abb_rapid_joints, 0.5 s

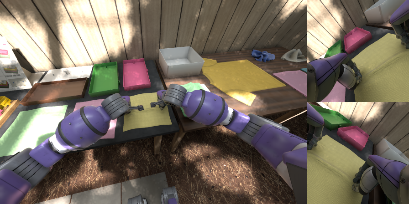R joints 62 40 -53 116 19 -81 58, 503 -131 15, 1 0 -100, 100 -1 1, 3, tips 15 26 124, 21 42 122, 4 47 123, -13 48 122. L joints 68 29 -62 112 14 -87 64, 503 50 15, 3 0 -100, -100 0 -3, 0, tips 17 -44 119, 21 -50 123, 5 -42 119, -12 -50 122. Torso joints 408. Base. Camera 167 -16 483, 62 -13 -78, -21 -98 0
T_ROB_R: MoveAbsJ [61.9,39.8,-52.9,115.8,19.5,-81.2,57.6], vmax, fine, tool0;
T_ROB_R: g_MoveTo 3.0;
T_ROB_R: Set_thumb [14.9,26.4,123.6];
T_ROB_R: Set_index [20.8,42.0,122.5];
T_ROB_R: Set_middle [4.5,46.7,123.4];
T_ROB_R: Set_ring [-12.8,47.6,121.9];
T_ROB_L: MoveAbsJ [67.6,28.5,-61.9,111.9,14.0,-86.7,63.8], vmax, fine, tool0;
T_ROB_L: g_MoveTo 0.0;
T_ROB_L: Set_thumb [17.3,-43.6,118.8];
T_ROB_L: Set_index [20.7,-49.9,122.6];
T_ROB_L: Set_middle [4.5,-42.5,119.1];
T_ROB_L: Set_ring [-12.4,-49.6,122.0];
Set_torso [408.1];
Set_base [0.0,0.0,0.0];

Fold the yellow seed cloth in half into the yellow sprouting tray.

T_ROB_R: MoveAbsJ [61.6,39.7,-53.1,115.5,18.8,-80.6,57.7], vmax, fine, tool0;
T_ROB_R: g_MoveTo 0.0;
T_ROB_R: Set_thumb [23.6,82.9,88.5];
T_ROB_R: Set_index [16.4,14.1,102.1];
T_ROB_R: Set_middle [5.8,29.1,114.1];
T_ROB_R: Set_ring [-12.8,47.6,121.8];
T_ROB_L: MoveAbsJ [67.6,28.6,-61.9,111.7,14.0,-86.4,63.7], vmax, fine, tool0;
T_ROB_L: Set_thumb [24.5,-85.3,87.4];
T_ROB_L: Set_index [16.8,-14.3,102.4];
T_ROB_L: Set_middle [5.7,-30.2,114.7];
T_ROB_L: Set_ring [-12.3,-47.3,121.9];
Set_base [0.1,0.0,0.0];
